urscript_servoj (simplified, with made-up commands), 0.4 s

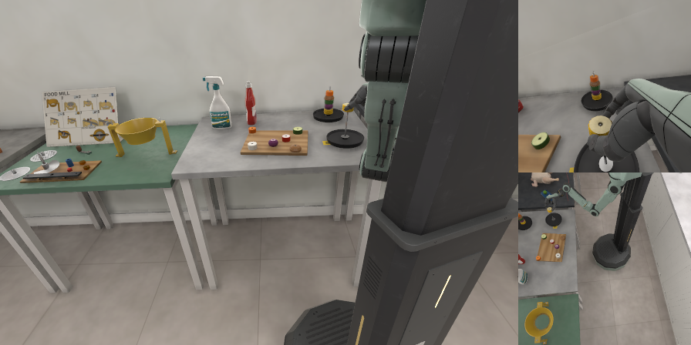R joints 44 21 109 35 -83 19, 621 -290 176, 47 45 -76, 76 -65 9, 24, tips 28 28 148, 19 88 150, 8 54 76, -14 52 67. Torso joints 666. Base. Camera -408 429 620, 81 -21 -54, -30 -95 -7
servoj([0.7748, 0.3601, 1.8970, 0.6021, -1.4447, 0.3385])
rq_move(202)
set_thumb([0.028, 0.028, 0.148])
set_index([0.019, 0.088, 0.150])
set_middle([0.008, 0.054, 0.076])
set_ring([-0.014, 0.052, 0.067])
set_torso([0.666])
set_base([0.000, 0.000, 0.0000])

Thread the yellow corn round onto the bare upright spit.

servoj([0.7639, 0.3139, 1.8185, 0.5964, -1.3599, 0.2790])
rq_move(235)
set_thumb([0.023, 0.059, 0.138])
set_index([0.026, 0.054, 0.139])
set_torso([0.665])
